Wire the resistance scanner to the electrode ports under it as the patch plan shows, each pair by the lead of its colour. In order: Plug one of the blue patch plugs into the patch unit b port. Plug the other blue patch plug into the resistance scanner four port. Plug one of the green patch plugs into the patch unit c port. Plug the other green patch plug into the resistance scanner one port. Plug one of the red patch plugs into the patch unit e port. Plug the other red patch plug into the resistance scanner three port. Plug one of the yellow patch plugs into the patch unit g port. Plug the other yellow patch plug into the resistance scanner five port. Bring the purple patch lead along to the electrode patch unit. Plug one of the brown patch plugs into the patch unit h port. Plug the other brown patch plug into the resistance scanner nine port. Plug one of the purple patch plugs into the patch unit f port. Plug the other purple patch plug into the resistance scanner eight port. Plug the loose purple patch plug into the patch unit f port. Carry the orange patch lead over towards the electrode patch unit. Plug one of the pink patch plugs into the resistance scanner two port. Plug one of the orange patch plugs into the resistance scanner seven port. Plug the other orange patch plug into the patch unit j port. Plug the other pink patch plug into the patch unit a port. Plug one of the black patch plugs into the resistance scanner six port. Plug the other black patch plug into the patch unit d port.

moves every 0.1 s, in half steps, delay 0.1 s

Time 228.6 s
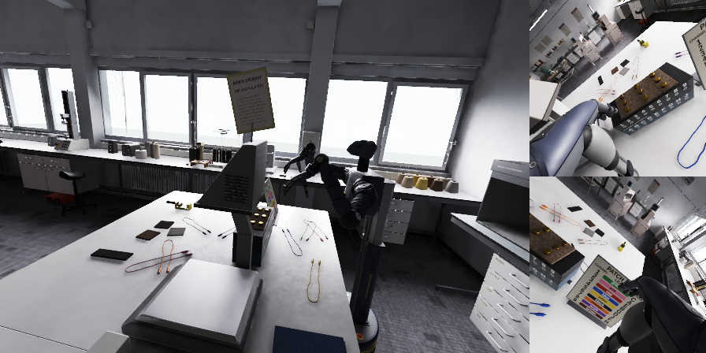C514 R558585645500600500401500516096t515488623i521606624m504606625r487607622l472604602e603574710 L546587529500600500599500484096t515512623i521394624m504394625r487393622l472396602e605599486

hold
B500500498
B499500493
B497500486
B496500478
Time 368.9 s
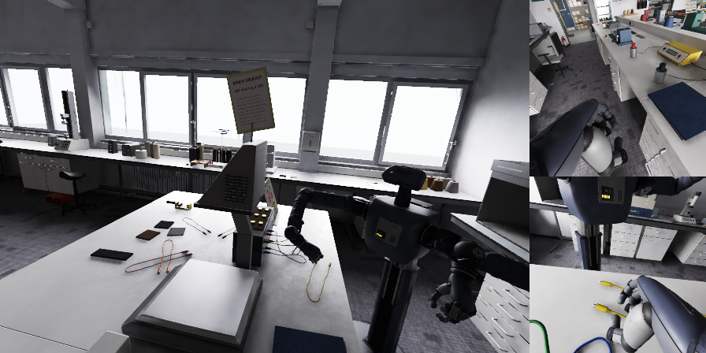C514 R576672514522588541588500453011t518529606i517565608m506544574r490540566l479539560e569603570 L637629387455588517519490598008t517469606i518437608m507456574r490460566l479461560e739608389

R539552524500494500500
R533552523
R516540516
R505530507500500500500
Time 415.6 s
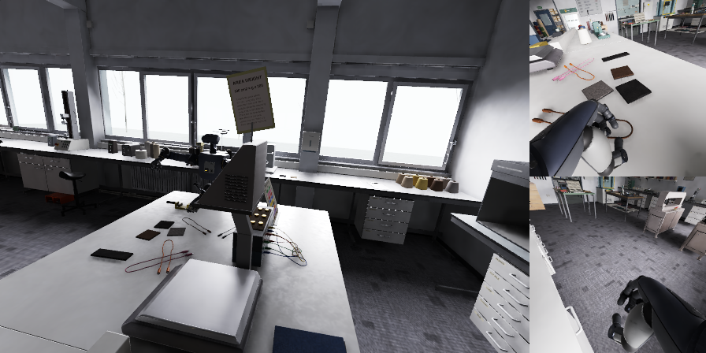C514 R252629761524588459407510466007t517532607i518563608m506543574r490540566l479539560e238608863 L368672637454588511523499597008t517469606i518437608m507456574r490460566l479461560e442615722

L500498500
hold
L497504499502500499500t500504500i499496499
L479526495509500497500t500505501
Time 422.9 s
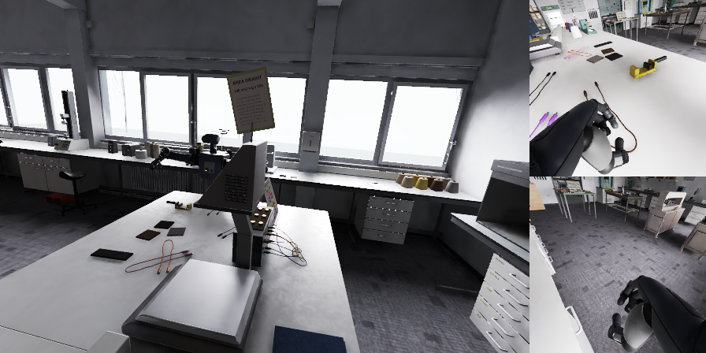C514 R252629761524588459407510466007t517532607i518563608m506543574r490540566l479539560e238608863 L419662725456588517530497595008t518470606i518437607m507456574r490459566l479460560e505616795

L557486430496456501500t500501500i500501500m499500500r500501500l500501500e501500504
L562496420498458501500t500497499i500505499m500500499r500500499l500500499e500500489
L565498417499458498500t499502502i499497502m500500502r500500501l500500501e497502475
L566500418499460498500m500500501
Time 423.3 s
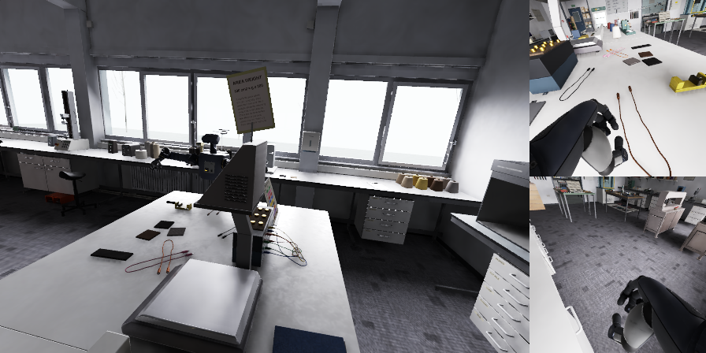C514 R252629761524588458407510466007t517532607i518563608m506543574r490540566l479539560e238608863 L432659708453588499497500600004t518467605i518441606m506456573r490460565l479461559e505617797

L564502419500460500500
L562506420500458500500
L561514422499454498500
L551536437499450498500
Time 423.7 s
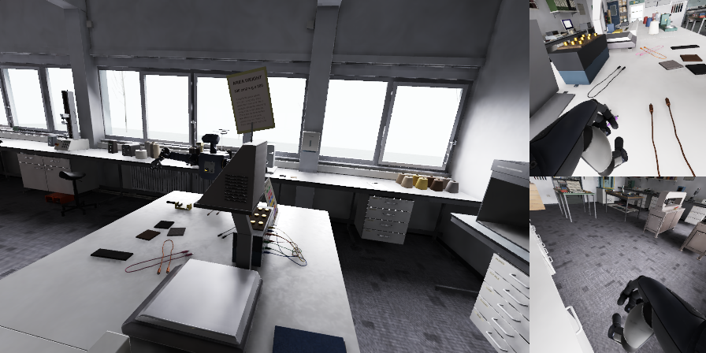C514 R252629761524588458407510466007t517532607i518563608m506543574r490540566l479539560e238608863 L446660690455588485467500594007t517469606i518438608m506456574r490460566l478461560e505616790

L540556451499450498500
L526556467499458498500
L516544479499468498500
L507524489497482499500
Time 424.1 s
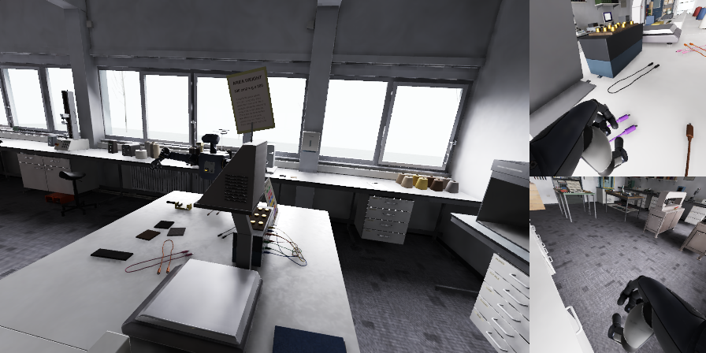C514 R252629761524588458407510466007t517532607i518563608m506543574r490540566l479539560e238608863 L454670680463588471438500578007t517469606i518438608m506456574r490460566l478461560e503614780

hold
L501502502
hold
hold
